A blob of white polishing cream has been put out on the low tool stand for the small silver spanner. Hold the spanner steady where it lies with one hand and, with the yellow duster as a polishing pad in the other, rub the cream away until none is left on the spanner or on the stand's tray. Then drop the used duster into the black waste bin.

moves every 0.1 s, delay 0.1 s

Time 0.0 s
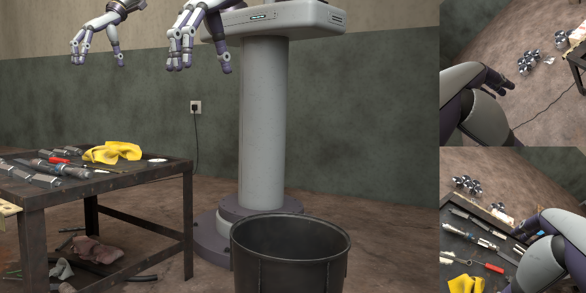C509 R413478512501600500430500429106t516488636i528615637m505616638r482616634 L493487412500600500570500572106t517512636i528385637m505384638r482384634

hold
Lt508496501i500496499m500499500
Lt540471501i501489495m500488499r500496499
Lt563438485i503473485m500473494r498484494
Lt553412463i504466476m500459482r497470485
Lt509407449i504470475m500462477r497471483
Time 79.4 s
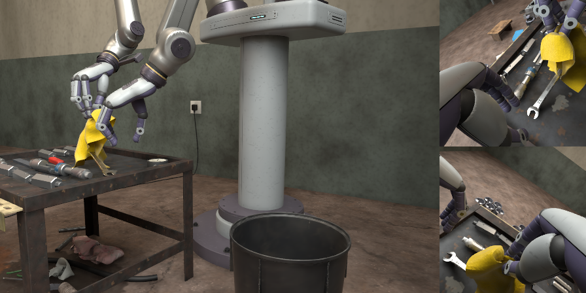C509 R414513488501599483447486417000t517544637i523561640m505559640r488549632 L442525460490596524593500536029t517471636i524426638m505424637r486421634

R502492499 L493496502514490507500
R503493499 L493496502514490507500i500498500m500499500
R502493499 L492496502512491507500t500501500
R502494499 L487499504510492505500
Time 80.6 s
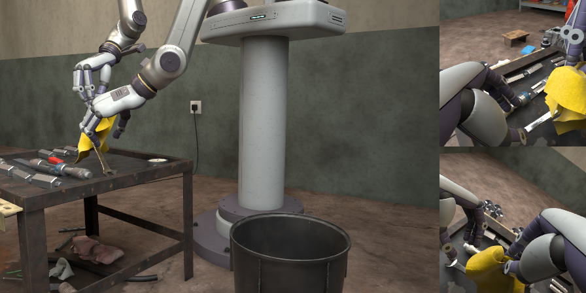C509 R416507487501599483447486417000t517544637i523561640m505559640r488549632 L430525466469583547583500555035t516475637i525423638m505422638r486421634

hold
hold
hold
hold
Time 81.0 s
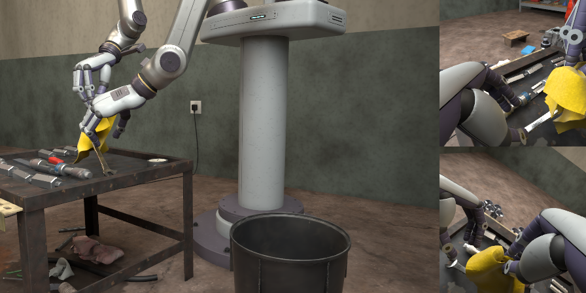C509 R416507487501599483447486417000t517544637i523561640m506559640r488549632 L430525466469583547583500555035t516475637i525423638m506422638r486421634

hold
hold
hold
hold
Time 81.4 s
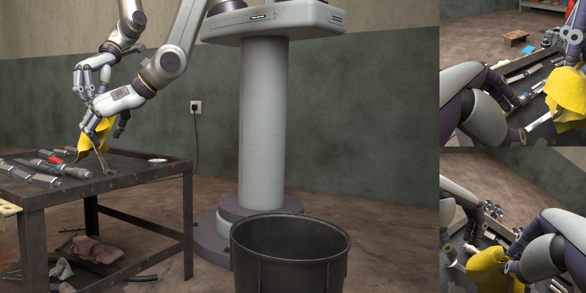C509 R416507487501599483447486417000t517544637i523561640m506559640r488549632 L430525466469583547583500555035t516475637i525423638m506422638r486421634

L497510503499498500500t500497500i500503500m500503500r500504500
L494519507499496499500t501491498i500504499m500502499
L492525511499496499500t500498500i500501500m500501500r500502500
L490524511498497499500t500493499i500504500m500502500r500501500
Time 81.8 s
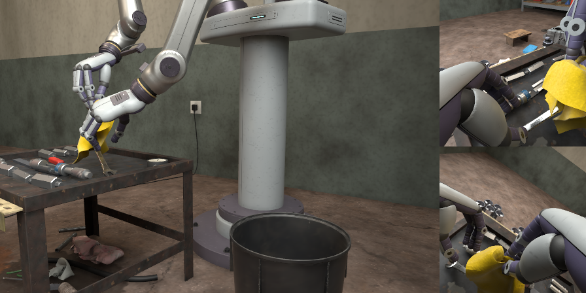C509 R416507487501599483447486417000t517544637i523561640m505559640r488549632 L428530468468583545581500558028t517469636i525426637m505425637r486425634

L490521514t501484496i499510498m500505499
L489513515t500499500i500501500m500500501
L490505514t499508502i500496501m500499501
L491498511
